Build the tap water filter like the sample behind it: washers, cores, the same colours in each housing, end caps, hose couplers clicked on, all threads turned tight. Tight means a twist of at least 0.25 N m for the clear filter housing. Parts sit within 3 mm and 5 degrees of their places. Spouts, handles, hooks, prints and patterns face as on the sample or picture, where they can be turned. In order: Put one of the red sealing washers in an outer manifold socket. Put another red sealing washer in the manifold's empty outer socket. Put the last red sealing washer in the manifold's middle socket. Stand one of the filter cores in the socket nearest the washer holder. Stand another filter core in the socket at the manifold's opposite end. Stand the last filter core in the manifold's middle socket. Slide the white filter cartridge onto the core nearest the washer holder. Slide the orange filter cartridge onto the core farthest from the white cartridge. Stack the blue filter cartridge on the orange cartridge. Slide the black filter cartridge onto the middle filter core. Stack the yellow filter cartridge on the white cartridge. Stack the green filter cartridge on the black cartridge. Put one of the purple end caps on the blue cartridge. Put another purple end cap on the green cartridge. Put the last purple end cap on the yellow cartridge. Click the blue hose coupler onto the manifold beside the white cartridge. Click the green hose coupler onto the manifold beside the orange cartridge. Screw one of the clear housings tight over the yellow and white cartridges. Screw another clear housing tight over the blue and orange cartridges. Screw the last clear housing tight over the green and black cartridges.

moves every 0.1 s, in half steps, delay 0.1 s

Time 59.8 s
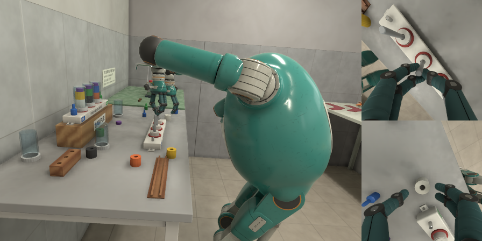C516 R486578584499600500588500452053t500464645i512535647m488535647e556516608 L477566519504599486426512567000t500507644i512487647m488501642e476498453

L498500501
L500500500t500481489i500521491
hold
hold
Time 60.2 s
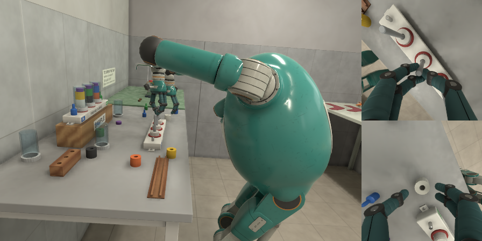C516 R486578584500600500588500452053t500464645i512535647m488535647e556517608 L477566519504599486426512567000t500507644i512487647m488501642e476498453

hold
L499502498
Rt500501500i500499500m500499499 Lt500482490i500520491
R500510500t500505500i500495500m500495499 Lt500491496i500510497m500503499
R500524500m500495500 L499500498t500501500i500501500m500499500
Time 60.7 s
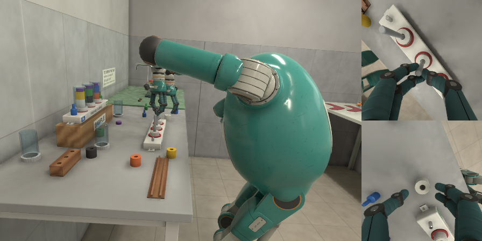C516 R486578584499600500588500452053t500465645i512535647m488535647e556516608 L477566519504599486426512567000t500506644i512487647m488501642e476498453

R500538500t500505500i500495500m500495500 L499498498t500502500i500499500m500498500
R500542500t500505500i500495500m500495500 L499496498t500503500i500497500m500497500
R500534500t500505500i500495500m500495500 L500488500t500503500i500496500m500496500
R500520500t500505500i500495500m500495500 L500474500t500510500i500492499m500487502
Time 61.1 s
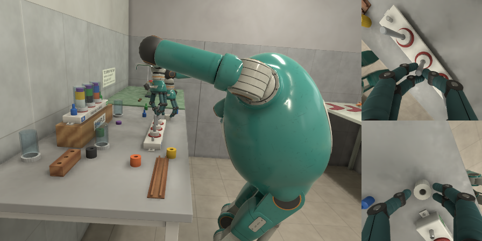C516 R485583584500600500588500452043t500470645i512530647m488530647e556519608 L477566519504599486426512567000t500508644i512485648m488499643e476498452

R500510500t500505500i500495500m500495500 L499462491t500519501i500485499m500477503
Rt500505500i500495500m500495500 L496454476t500524501i500481499m500472503
R500502500t500505500i500495500m500495500 L491458448502500499500i500487500m500478502
Rt500501500i500499500m500499500 L487470417504500499500i500494500
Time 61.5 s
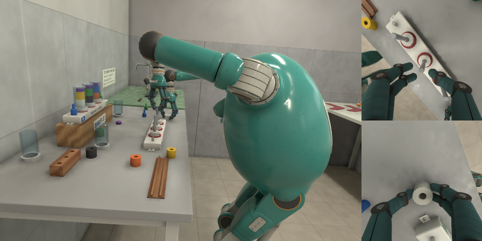C516 R485587584499600500588500452031t500476646i512524647m488524647e556521608 L476558516504599486426512567034t500526645i512471647m488478646e476494450

R501494497t500506498i500496499m500496499 L486486396506498501500
R502482496t500511496i500492497m500493497 L486498389504500502500
R508466480t500514495i500490497m500490497 L487508391503500501500
R517454457t500512496 L487514391504500499500m500499500
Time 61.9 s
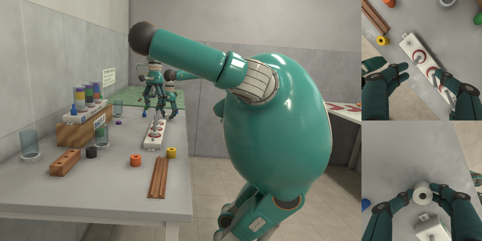C516 R486586584500600500588500452029t500477645i512523647m488523647e556520608 L473554496502599490426509567053t500536645i512465647m488466646e472490427

R523446434t500513496i500490497 L485520392504500499500e511500387
R522446415 L485524392503500501500e518506387
R520448407m500490497 L487528395503500501500e524512392
R516452402 L487532395504500502500e532514394
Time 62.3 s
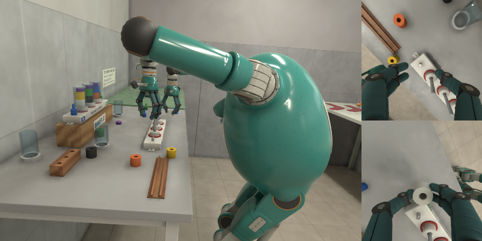C516 R490576573499600500588501452028t500478645i512523646m488523646e555516608 L471557476502600493426506567053t500536645i512465647m488466646e474491402

R511454401 L486538396504500502500e540512398
R505456400 L486542401504500502500
R499458402 L487550410504500499500
R493460401 L490556420504500499500
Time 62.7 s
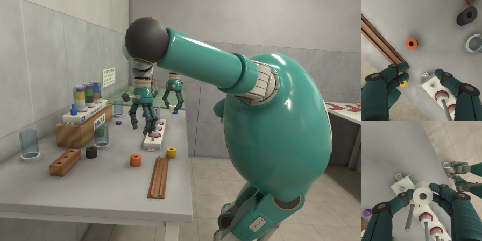C516 R493566552499600500588501452028t500478645i512523646m488523646e545513602 L468565453501600496426503567054t500536645i512465647m488466646e482494380

R488460400e429482444 L493554442503500501500
R482462399e428478435 L497546466503500501500
R476466400 L498528487501500502500
R469468400 L499512496
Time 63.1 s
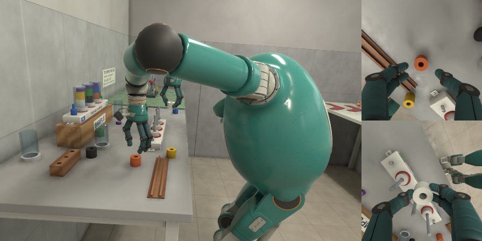C516 R491557531499600500588501452028t500478645i512523646m488523646e530510590 L466576438501600500426501567054t500536645i512465647m488466646e489498370

R464470404
R460474404
R455480408
R453488419
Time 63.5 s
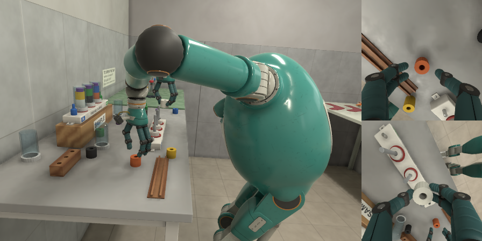C516 R483550506500600500588500452028t500478645i512523646m488523646e516506572 L466579437500600500426500567054t500536645i512465647m488466646e489498369

R459500439
R472512461
R485514481
hold
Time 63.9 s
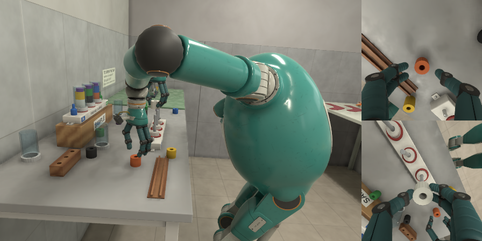C516 R475549493500600500588500452028t500478645i512523646m488523646e510505557 L466579437500600500426500567054t500536645i512465647m488466646e489498370

R499500498
hold
R500500500
R503508508
R510522518
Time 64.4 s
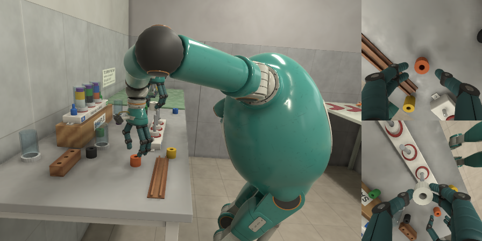C516 R474550492500600500588500453028t500478645i512523646m488523646e509505556 L466579437500600500426500567054t500536645i512465647m488466646e489498369

R510528518
R504524509499500498500
R501518502
R500518500
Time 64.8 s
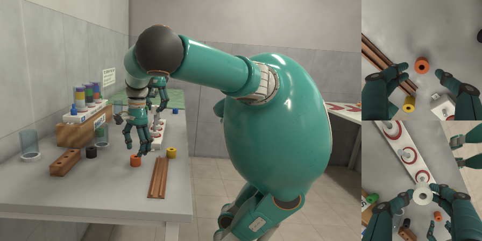C516 R475555494500600499588500452028t500478645i512523646m488523646e510508559 L466579437500600500426500567054t500536645i512465647m488466646e489498369

R500524500
R500532500
R500546500
R500558500
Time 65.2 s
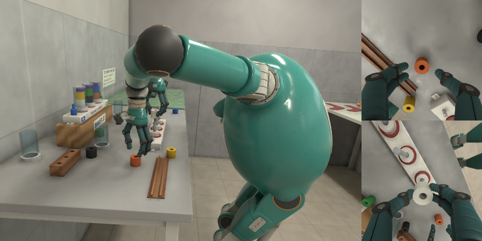C516 R475560494501600499588499452028t500478645i512523646m488523646e510511560 L466579437500600500426500567054t500536645i512465647m488466646e489498369

R502558499
R502552499
R500538500
R500524500
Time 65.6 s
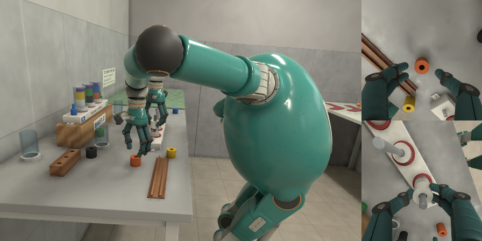C516 R475571494501600499588499452028t500478645i512523646m488523646e510518560 L466579437500600500426500567054t500536645i512465647m488466646e489498369

R498510501
hold
hold
R500500500t500509497i500492498m500493498 L499516503t500495500i500505500m500505500
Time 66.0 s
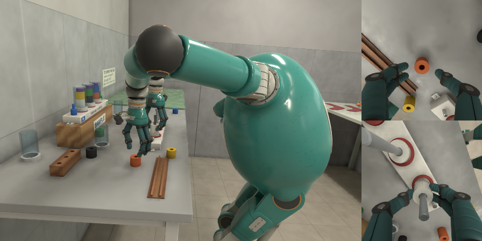C516 R475575494500600499588499452028t500478645i512523646m488523646e510519560 L466579437500600500426500567054t500536645i512465647m488466646e489498369

R500498500t500503499i500498499m500498499 L499532503502502499500
R500496500t500499500i500501500m500501500 L500540500t500495500i500505500m500505500
R500492500t500498500i500502500m500502500 L500538500t500495500i500505500m500505500
R500480500t500497500i500503500m500503500 L500530500t500495500i500505500m500505500
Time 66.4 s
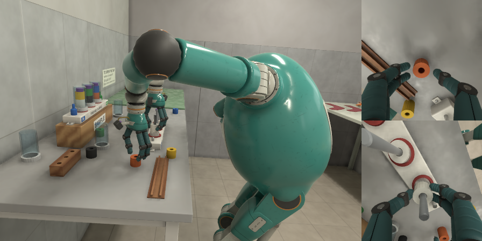C516 R475575494501600499588499452030t500477645i512524647m488524646e510519560 L466584438500600500426500568045t500532645i512469647m488470647e488501370

R500464500t500495500i500504500m500504500 L500516500t500495500i500505500m500505500
R499438503t500489500i500510500m500510500 L500506500t500495500i500505500m500505500
R500420507 Lt500496500i500505500m500505500
R503414527 Lt500496500i500505500m500505500
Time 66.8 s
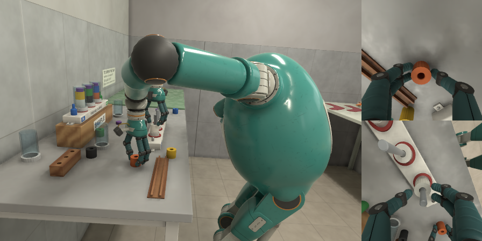C516 R475567495500600499588499452041t500471645i512529647m488529646e510515560 L466588438500600500426500568034t500526645i512475647m488475646e487503371

R509420552 L500498500t500499500i500501500m500501500
R512438579 L500486500t500494499i500504499m500503499
R513460595 L499468503t500489496i500507497m500507497
R517476607 L502444513t500486495i500510497m500510497
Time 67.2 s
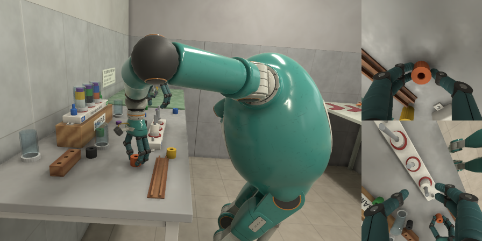C516 R477552502500600499588500452053t500464645i512534647m488535646e514506568 L466588438500600500426500568032t500525646i512477647m488477647e487502371

R518488609 L503426527e500468507
R519498610 L505416547i500511497m500511497e487466528
R518504609 L507418568e474472547
R515510608 L509428581e465478562
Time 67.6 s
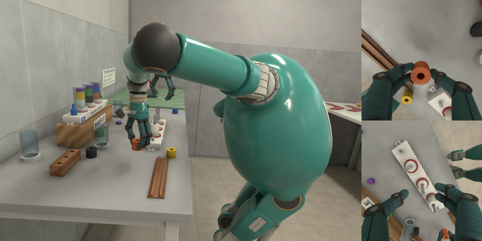C516 R480547525500600499588500452053t500464645i512535647m488535646e526506586 L466575441500600501426500568029t500523645i512477647m488477646e487496373

R516514610 L510438590e463476573
R517516607 L511448596
R518518606 L510454601
R518524606 L512462603
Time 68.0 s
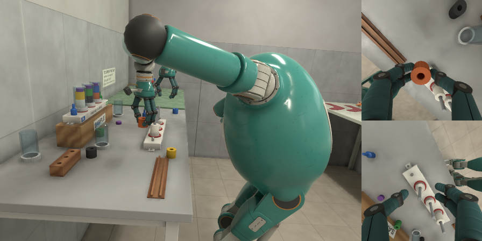C516 R484549552500600499588500452053t500464645i512535647m488535646e540507599 L469558462500600500427500568029t500523645i512477647m488477646e479491388

R517524607501500502500 L513466605
R515526605 L514470606
R517528607 L513474609e490484608
R517530604 L513478609
